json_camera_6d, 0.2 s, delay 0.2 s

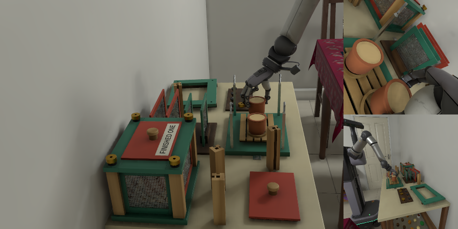R 279 -40 1308, 8 90 43, -98 15 -11, 49, tips 12 9 104, 20 71 105, 5 70 105, -8 36 46. Base. Camera 661, -9 -89 -44
{"arm": {"position": [0.279, -0.040, 1.308], "rotation": [0.161, 0.415, -0.896, -0.983, 0.145, -0.109], "gripper": 0.049, "thumb": [0.012, 0.009, 0.104], "index": [0.020, 0.071, 0.105], "middle": [0.005, 0.070, 0.105], "ring": [-0.008, 0.036, 0.046]}, "base": [0.000, 0.000, 0.000]}

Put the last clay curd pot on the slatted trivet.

{"arm": {"position": [0.281, -0.025, 1.318], "rotation": [0.160, 0.405, -0.900, -0.984, 0.143, -0.110], "gripper": 0.034, "thumb": [0.014, 0.024, 0.103], "index": [0.020, 0.063, 0.104], "middle": [0.005, 0.064, 0.104], "ring": [-0.008, 0.036, 0.047]}, "base": [0.000, 0.000, 0.000]}
